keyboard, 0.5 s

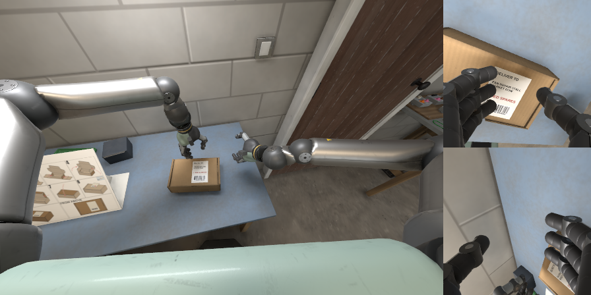R 77 529 420, -39 61 69, 8 77 -64, 65, tips 0 -42 145, 23 41 147, 0 41 146, -23 40 147. L -119 541 408, 13 99 6, 91 -14 38, 47, tips 0 32 145, 23 -31 147, 0 -33 147, -23 -32 147. Base. Head -3 52. Camera 704, 0 79 61, 100 0 0

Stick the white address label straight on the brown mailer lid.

R> a1 L> a55 r13 s5 i2 q20 l2 z19 thumb 0 5 0 index 0 -5 0 middle 0 -5 0 ring 0 -5 1
